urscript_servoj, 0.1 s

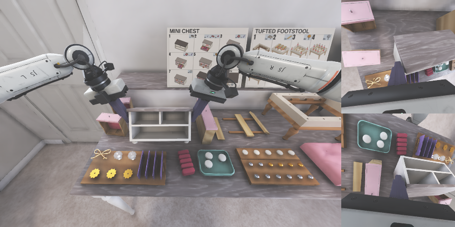R joints 98 35 -91 91 -76 80 54, 504 -93 147, 2 28 -96, -3 96 28, 0. L joints 92 47 -83 94 -78 86 48, 498 181 147, 3 -28 -96, 1 -96 28, 0. Torso joints 294. Base. Head 0 42. Camera 154 0 490, 74 0 -67, 0 -100 0
servoj([1.7043, 0.6098, -1.5802, 1.5819, -1.3200, 1.3888, 0.9375]) # right
rq_move(255) # right
servoj([1.6137, 0.8270, -1.4512, 1.6439, -1.3598, 1.4928, 0.8418]) # left
rq_move(255) # left
set_torso([0.294])
set_base([0.000, 0.000, 0.0000])
set_head([0.0016, 0.7340])

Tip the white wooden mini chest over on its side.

servoj([1.6895, 0.5612, -1.5682, 1.5000, -1.2455, 1.4386, 0.9048]) # right
rq_move(254) # right
servoj([1.6074, 0.7744, -1.4488, 1.5663, -1.2881, 1.5437, 0.8264]) # left
set_base([0.000, 0.000, -0.0004])
